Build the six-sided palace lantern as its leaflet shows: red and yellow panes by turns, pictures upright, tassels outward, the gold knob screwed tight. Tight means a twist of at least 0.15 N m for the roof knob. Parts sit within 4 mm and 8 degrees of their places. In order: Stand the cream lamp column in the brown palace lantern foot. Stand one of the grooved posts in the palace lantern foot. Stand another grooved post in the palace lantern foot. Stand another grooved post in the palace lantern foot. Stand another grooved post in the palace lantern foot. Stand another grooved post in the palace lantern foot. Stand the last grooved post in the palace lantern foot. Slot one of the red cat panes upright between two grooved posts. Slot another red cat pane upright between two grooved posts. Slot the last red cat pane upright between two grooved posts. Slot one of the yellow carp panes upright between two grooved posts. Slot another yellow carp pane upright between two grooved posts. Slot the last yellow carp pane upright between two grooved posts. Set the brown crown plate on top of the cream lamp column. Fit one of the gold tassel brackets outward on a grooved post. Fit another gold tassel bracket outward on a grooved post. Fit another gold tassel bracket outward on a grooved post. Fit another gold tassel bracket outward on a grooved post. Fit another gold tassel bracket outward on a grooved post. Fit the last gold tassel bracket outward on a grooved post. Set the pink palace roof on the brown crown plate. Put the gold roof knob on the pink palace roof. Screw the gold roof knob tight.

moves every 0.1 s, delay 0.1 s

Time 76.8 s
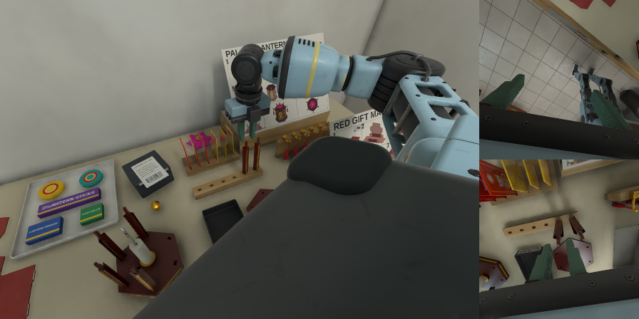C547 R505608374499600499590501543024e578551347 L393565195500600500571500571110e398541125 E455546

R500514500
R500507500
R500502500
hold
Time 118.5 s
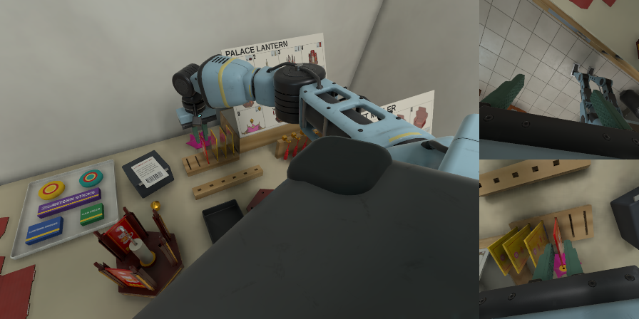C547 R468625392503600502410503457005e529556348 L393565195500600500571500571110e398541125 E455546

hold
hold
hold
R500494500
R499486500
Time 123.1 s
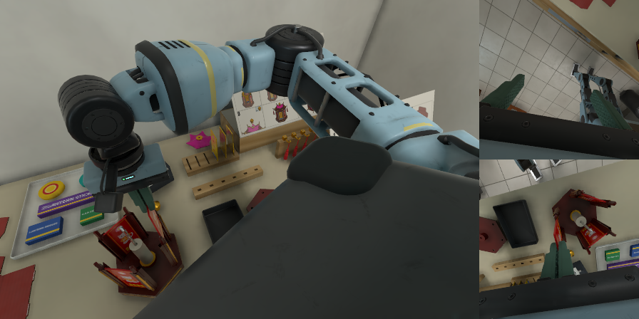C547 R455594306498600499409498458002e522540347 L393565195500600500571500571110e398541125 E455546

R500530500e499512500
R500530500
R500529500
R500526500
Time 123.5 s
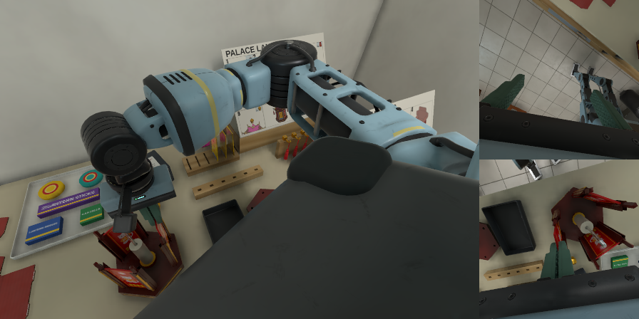C547 R456607306499600499409498458002e522546347 L393565195500600500571500571110e398541125 E455546

R500523500
R500516500
R500510500
R500505500
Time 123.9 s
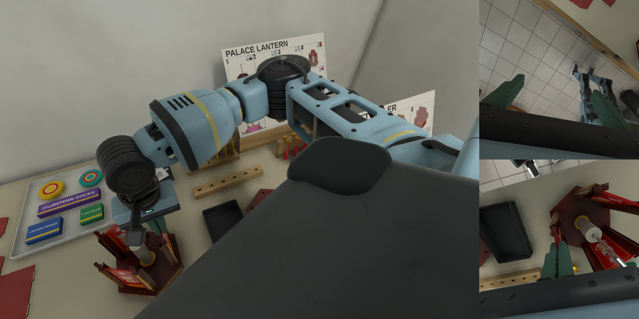C547 R456617306499600499409498458002e522552346 L393565195500600500571500571110e398541125 E455546

hold
hold
R501501500500500500516
hold
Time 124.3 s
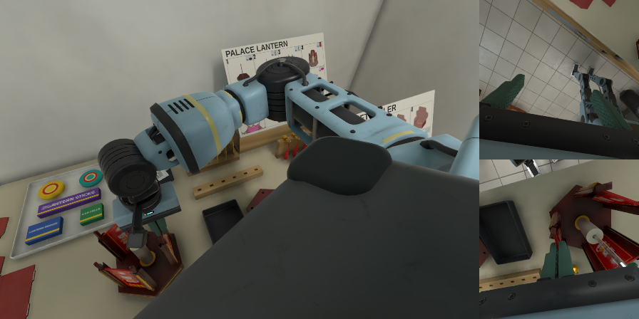C547 R455618306498600499409498458002e521552346 L393565195500600500571500571110e398541125 E455546

hold
hold
hold
hold
R500493500
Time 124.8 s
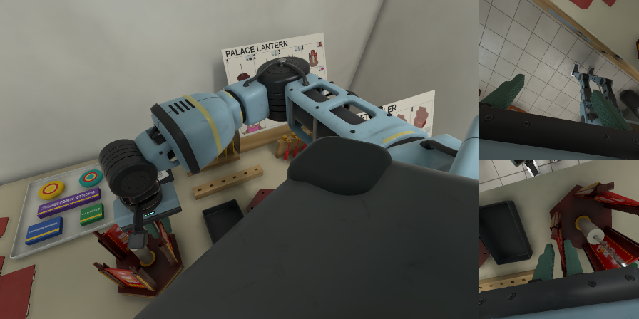C547 R456619306498600499409498458018e522552346 L393565195500600500571500571110e398541125 E455546

R500485501
R500475503
R501470507
R504474518
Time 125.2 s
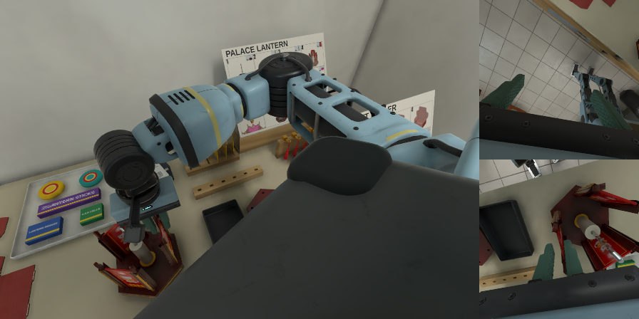C547 R456610307498600499409498458018e523548347 L393565195500600500571500571110e398541125 E455546

R507482531e520487506
R511494545
R513504555
R515510560500500499500
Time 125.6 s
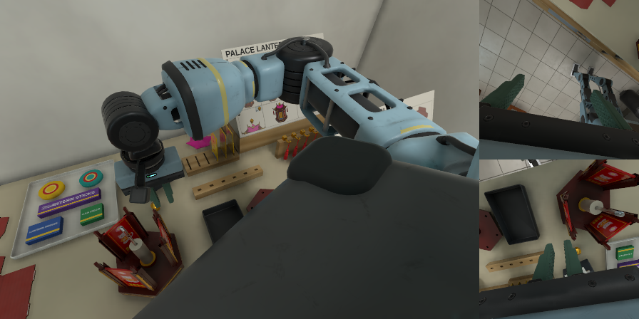C547 R458604320498600499409498458018e531545350 L393565195500600500571500571110e398541125 E455546

R514508561
R514508561e521501503
R515509560e517500502
R514509561
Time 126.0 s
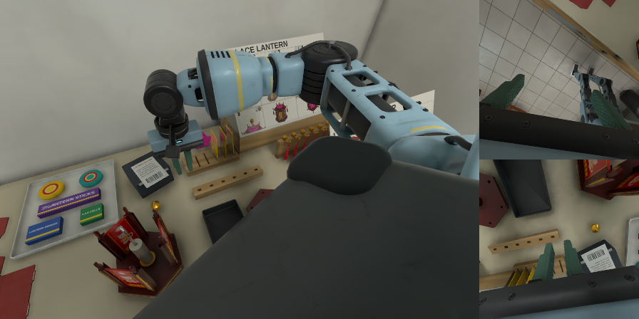C547 R465608346499600499409499458018e542546351 L393565195500600500571500571110e398541125 E455546

R514508561
R514509561
R513508559
R512507554
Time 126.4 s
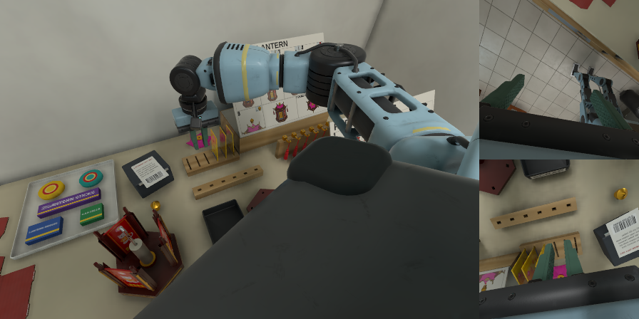C547 R472612374499600499409499458018e545548352 L393565195500600500571500571110e398541125 E455546

R510507546e485502499
R507505533
R503502521
R501501509
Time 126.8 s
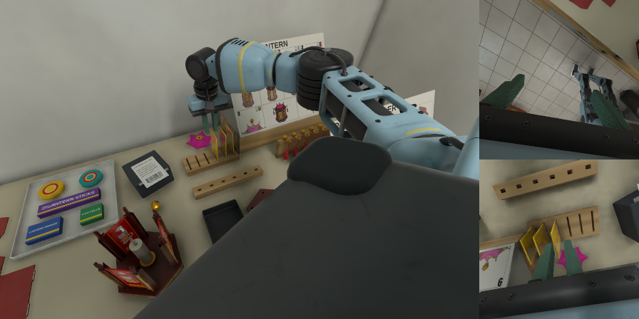C547 R477615394499600499409499458018e540550351 L393565195500600500571500571110e398541125 E455546

hold
hold
hold
R500505500
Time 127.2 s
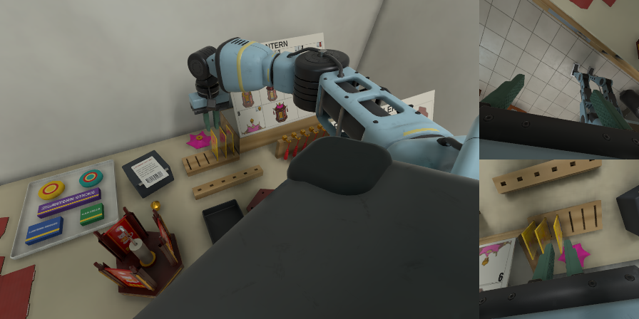C547 R477615396499600500409499458018e539550351 L393565195500600500571500571110e398541125 E455546

R501510500499500501500
R501515500499499502500
R501518500499499502500
R500516500
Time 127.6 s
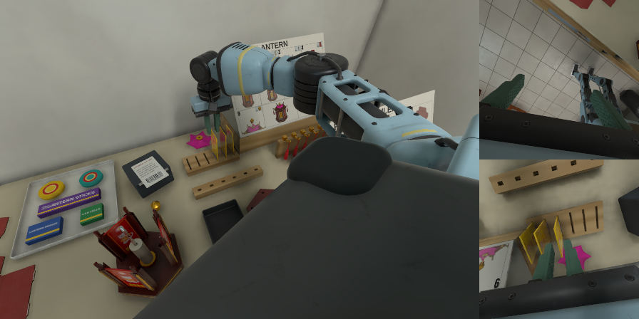C547 R477619396498600499410498457018e540552351 L393565195500600500571500571110e398541125 E455546

R499512500500500501500
R499506500
hold
hold
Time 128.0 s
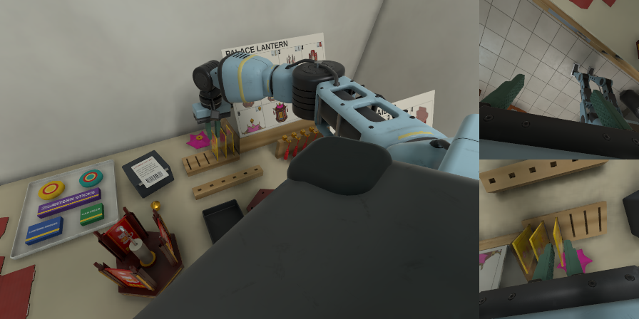C547 R477625396497600498410496457018e539555350 L393565195500600500571500571110e398541125 E455546

R500500500500500500482
hold
hold
hold
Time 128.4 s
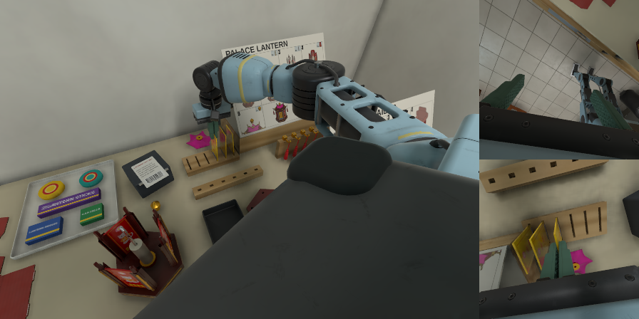C547 R477625396497600498410496457002e539555350 L393565195500600500571500571110e398541125 E455546

hold
hold
R500493500
R500485500
R500476499
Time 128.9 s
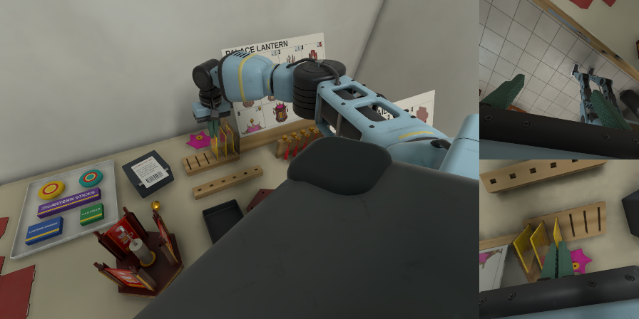C547 R477623396497600498410496457002e539555351 L393565195500600500571500571110e398541125 E455546

R499470496e505484502
R493465485e506480502
R487464473
R482470460500500499500
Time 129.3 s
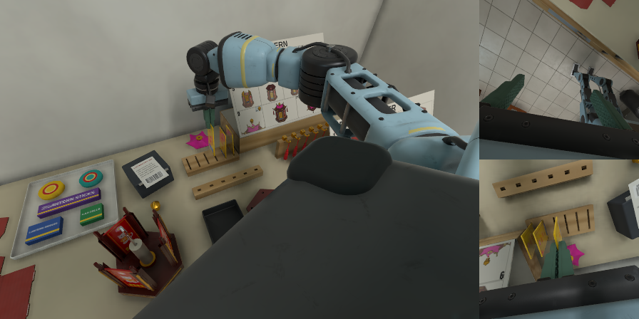C547 R475609391496600499410496457002e542548351 L393565195500600500571500571110e398541125 E455546

R477476451
R474480448500500499500
R473480447e487489498
R474480446e483487498
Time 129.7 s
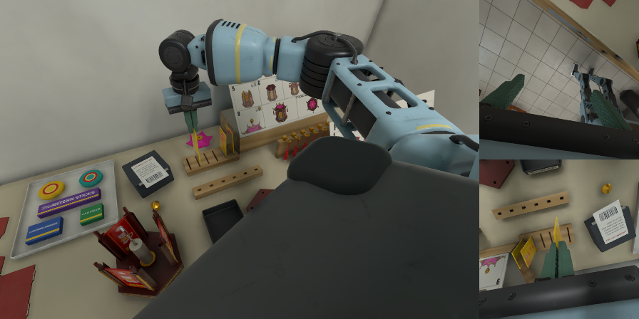C547 R465598370497600499410497457002e542544352 L393565195500600500571500571110e398541125 E455546

R475480447e480488497
R475482448500500499500
R474479448
R474481447
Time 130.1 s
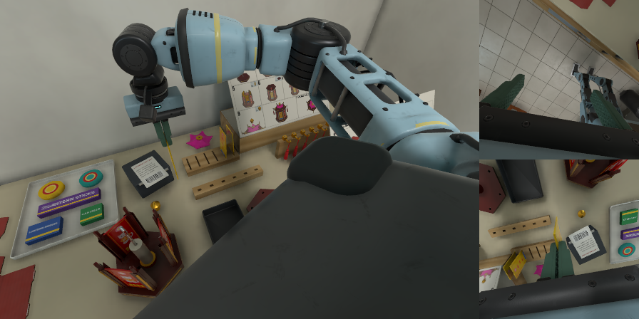C547 R454589347498600500410498457002e534538350 L393565195500600500571500571110e398541125 E455546

R474481447e468487489
R474480448e466485486
R475480448500500499500e465486483
R475480448e464487480
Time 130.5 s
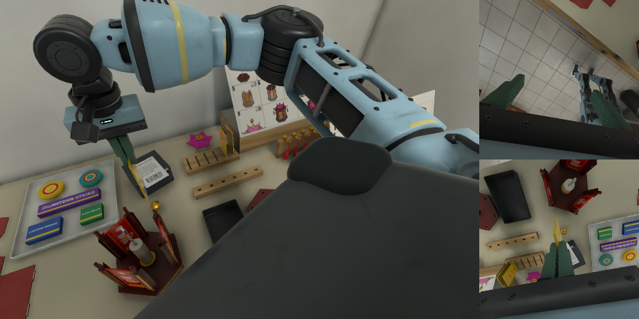C547 R442581323498600500410498457002e519533345 L393565195500600500571500571110e398541125 E455546

R474481448e463487477
R475483451e465488475
R479487457500500500500e470490476
R485498468
